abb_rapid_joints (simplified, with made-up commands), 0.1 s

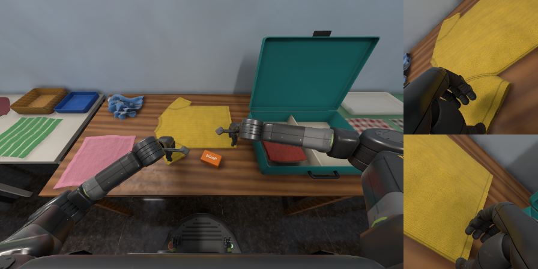R joints 77 44 -95 110 -145 69 -100, 497 -151 50, 0 0 -100, 100 0 0, 38, tips 15 19 125, 21 72 125, 4 73 125, -12 73 122, -28 74 109. L joints 31 36 -47 126 15 -92 56, 415 139 50, 0 0 -100, -100 0 0, 38, tips 15 -20 124, 21 -72 125, 4 -72 125, -12 -73 122, -27 -74 109. Torso joints 267. Base. Head 0 48. Camera 101 0 590, 62 0 -78, 0 -100 0
T_ROB_R: MoveAbsJ [76.5,43.6,-94.9,110.2,-144.7,68.6,-100.4], v10, fine, tool0;
T_ROB_R: g_MoveTo 38.1;
T_ROB_R: Set_thumb [15.3,19.3,124.8];
T_ROB_R: Set_index [20.8,72.1,125.3];
T_ROB_R: Set_middle [4.3,72.6,125.3];
T_ROB_R: Set_ring [-12.2,72.8,121.6];
T_ROB_R: Set_little [-27.5,74.4,108.9];
T_ROB_L: MoveAbsJ [30.6,35.6,-47.1,126.1,15.4,-92.0,55.6], v10, fine, tool0;
T_ROB_L: g_MoveTo 37.6;
T_ROB_L: Set_thumb [15.3,-19.7,124.4];
T_ROB_L: Set_index [20.8,-72.1,125.3];
T_ROB_L: Set_middle [4.3,-72.4,125.2];
T_ROB_L: Set_ring [-12.2,-72.9,121.5];
T_ROB_L: Set_little [-27.3,-74.4,108.9];
Set_torso [267.0];
Set_base [0.0,0.0,0.0];
Set_head [0.0,48.0];

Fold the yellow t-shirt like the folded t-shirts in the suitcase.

T_ROB_R: MoveAbsJ [76.2,43.8,-95.0,110.2,-145.1,68.3,-100.3], v40, fine, tool0;
T_ROB_R: g_MoveTo 32.5;
T_ROB_R: Set_thumb [15.3,21.3,124.8];
T_ROB_R: Set_index [20.8,71.1,125.3];
T_ROB_R: Set_middle [4.3,71.6,125.3];
T_ROB_R: Set_ring [-12.2,72.7,121.6];
T_ROB_R: Set_little [-27.5,74.2,108.9];
T_ROB_L: MoveAbsJ [30.5,35.3,-47.4,125.8,14.9,-91.8,55.7], v40, fine, tool0;
T_ROB_L: g_MoveTo 33.3;
T_ROB_L: Set_thumb [15.3,-20.7,124.4];
T_ROB_L: Set_index [20.8,-71.1,125.3];
T_ROB_L: Set_middle [4.3,-71.1,125.2];
T_ROB_L: Set_ring [-12.2,-72.8,121.6];
T_ROB_L: Set_little [-27.2,-74.2,108.9];
Set_base [-0.1,0.2,0.0];
